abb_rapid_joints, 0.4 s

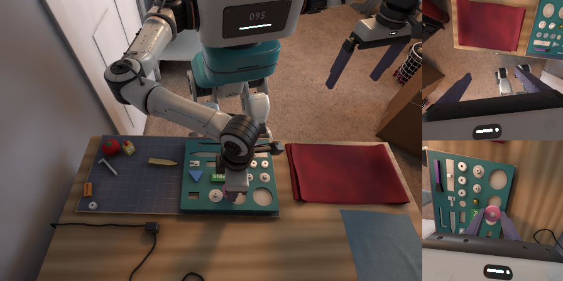R joints 90 30 -86 77 -91 94 -30, 547 -175 80, -1 0 -100, 97 -24 0, 47. L joints 123 50 -94 110 -62 103 -117, 380 213 249, 0 0 -100, 0 -100 0, 128. Torso joints 232. Camera 786 -287 702, -55 13 -83, 23 97 0
T_ROB_R: MoveAbsJ [90.3,30.1,-86.3,76.8,-90.5,94.1,-29.5], vmax, fine, tool0;
T_ROB_R: g_MoveTo 46.6;
T_ROB_L: MoveAbsJ [123.1,49.5,-93.6,110.1,-62.1,102.6,-116.9], vmax, fine, tool0;
T_ROB_L: g_MoveTo 128.0;
Set_torso [232.4];

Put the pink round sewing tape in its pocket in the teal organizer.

T_ROB_R: MoveAbsJ [88.0,26.4,-87.2,74.0,-92.2,91.2,-28.3], vmax, fine, tool0;
T_ROB_R: g_MoveTo 41.0;
T_ROB_L: MoveAbsJ [123.1,49.6,-93.6,110.1,-62.1,102.5,-117.0], vmax, fine, tool0;
